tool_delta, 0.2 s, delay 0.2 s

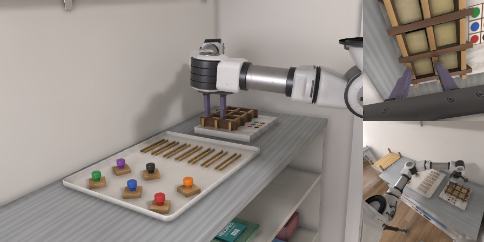R 98 370 1294, 0 100 -1, 81 0 -58, 50. Base. Camera 435, -2 29 96, 100 6 0

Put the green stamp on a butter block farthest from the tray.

R483499477500500497500 B500500500
